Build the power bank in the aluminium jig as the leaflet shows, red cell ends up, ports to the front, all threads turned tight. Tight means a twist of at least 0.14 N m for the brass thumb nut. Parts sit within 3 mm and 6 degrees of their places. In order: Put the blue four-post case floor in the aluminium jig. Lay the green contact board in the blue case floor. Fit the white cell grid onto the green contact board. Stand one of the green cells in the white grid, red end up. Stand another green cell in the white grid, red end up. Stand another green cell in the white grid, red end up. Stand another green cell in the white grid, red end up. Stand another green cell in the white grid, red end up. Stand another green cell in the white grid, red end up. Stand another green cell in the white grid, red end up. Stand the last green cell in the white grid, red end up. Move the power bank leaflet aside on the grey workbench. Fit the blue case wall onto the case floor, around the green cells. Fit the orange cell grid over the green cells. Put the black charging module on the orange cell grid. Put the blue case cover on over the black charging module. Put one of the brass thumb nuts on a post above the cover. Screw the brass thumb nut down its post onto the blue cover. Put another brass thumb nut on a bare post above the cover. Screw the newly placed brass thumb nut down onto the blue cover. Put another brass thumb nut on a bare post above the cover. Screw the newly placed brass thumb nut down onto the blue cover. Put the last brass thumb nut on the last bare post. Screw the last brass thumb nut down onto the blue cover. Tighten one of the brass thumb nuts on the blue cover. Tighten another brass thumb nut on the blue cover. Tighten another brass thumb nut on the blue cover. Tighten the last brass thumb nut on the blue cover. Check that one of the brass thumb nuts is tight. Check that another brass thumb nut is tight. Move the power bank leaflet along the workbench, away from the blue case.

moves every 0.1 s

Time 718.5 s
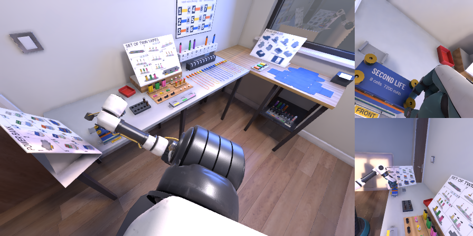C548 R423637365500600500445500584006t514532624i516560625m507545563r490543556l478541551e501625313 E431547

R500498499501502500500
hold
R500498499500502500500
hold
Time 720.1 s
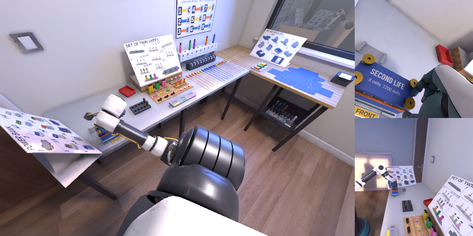C548 R423637365500600500447500585017t515525624i515569625m506543572r490541562l478540557e500625312 E431547

Rm500500502
Rr500500502
Rr500500502l501500501
hold
R500498498
Rr500499501l500499501
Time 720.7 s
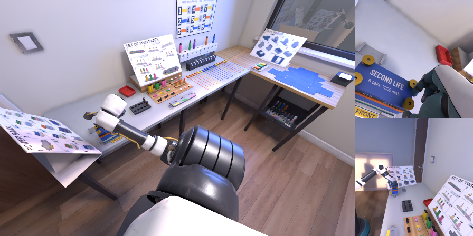C548 R423636365500600500447500585016t515525624i515569625m506543574r490541565l479540559e500625312 E431547

hold
hold
R495487494500497500500
R488478488500493500500
R478481480500488500500
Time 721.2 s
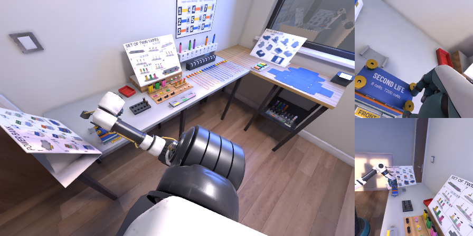C548 R421632363500600500444500583016t515525624i515569625m506543574r490540566l479539560e496625312 E431547

R470492474500483500500
R467497471500481500500
R467499471500481500500
R474503476500485500500
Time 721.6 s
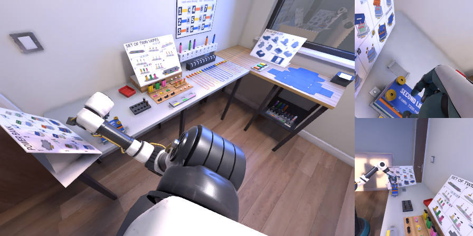C548 R408630352500600500425500566016t515525624i515569625m506543574r490540566l479539560e485625303 E431547

R482507483500490501500
R491505491500495501500
hold
hold
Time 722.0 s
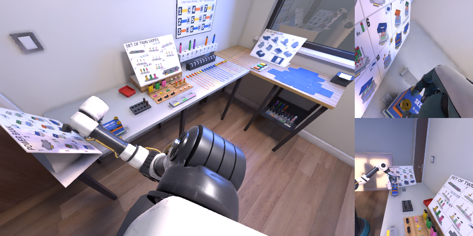C548 R403633348500600500419500558016t515525624i515569625m506543574r490540566l479539560e482625300 E431547

hold
R501502499500499500500t500502500i500498500
R500506500500498500500t501507499i501494499m500500498r500501498l500501498
R500509500t500502500i500498500m500501500r499500500l500501500
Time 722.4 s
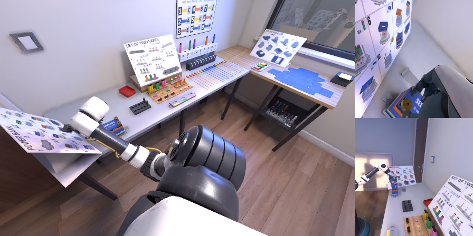C548 R403634348500600500418500557013t515527624i515567625m506543574r490540566l479539559e483626300 E431547

R501508499t500498500i500501500
Rr500500501l500500501
R500500499m500500501
R500498499
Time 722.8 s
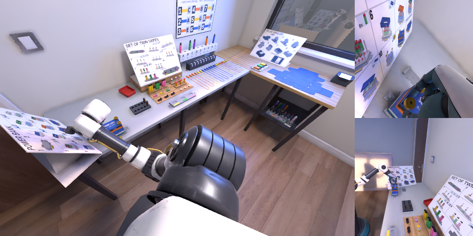C548 R403637348500600500418500557016t515526624i515568625m506544574r490540566l478539560e484626300 E431547

hold
hold
R500499499
R500500499t500505500i500496500
hold
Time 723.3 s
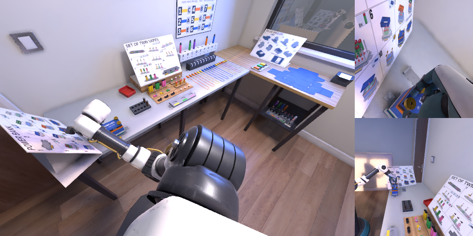C548 R403637348500600500418500557013t515528624i515567625m506544574r490540566l478539560e484626299 E431547

hold
Rt500504500i500496500
Rt500499500i500496500
Rt500498500i500496500
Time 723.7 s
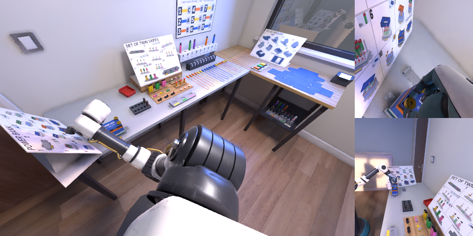C548 R403637348500600500418500557010t515529624i515563626m506544574r490540566l478539560e484626299 E431547

hold
Rt501507498i501494498m500500499l501500499
Rt501514496i502489496m500500497r500500497l501500497
Rt502518495i503484494
Rm500500497r500500497
